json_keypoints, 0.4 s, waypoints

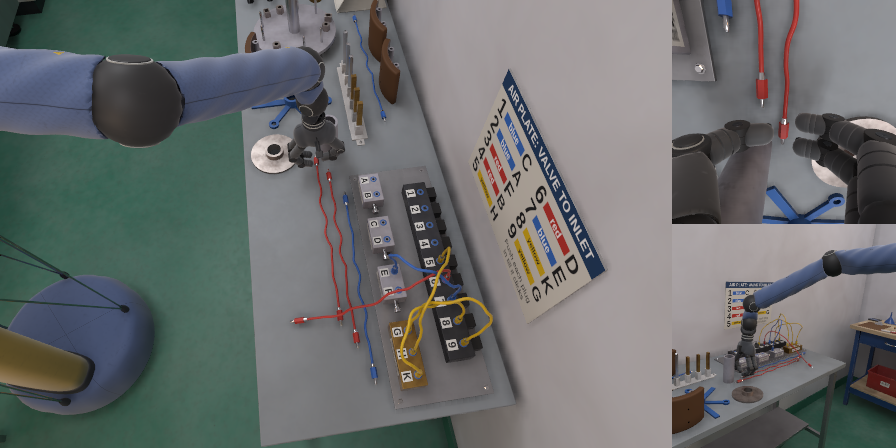R 476 -962 40, 8 3 -100, -26 97 0, 21, tips 0 -22 158, 15 21 160, -15 21 160. Base. Camera -252 -1130 1041, 46 7 -88, 13 -99 -1
{"arm": {"points": [466.6, -964.8, 159.2, 481.7, -981.5, 39.5, 471.2, -941.9, 39.7], "thumb": [0.0, -22.5, 158.2], "index": [15.2, 21.0, 159.7], "middle": [-15.2, 21.0, 159.8]}, "base": [0.0, 0.0, 0.000]}

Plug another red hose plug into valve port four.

{"arm": {"points": [470.4, -964.9, 128.2, 485.4, -981.5, 8.6, 474.9, -941.8, 8.8], "thumb": [0.0, -22.1, 157.9], "index": [15.2, 21.7, 159.5], "middle": [-15.2, 20.8, 159.7]}}
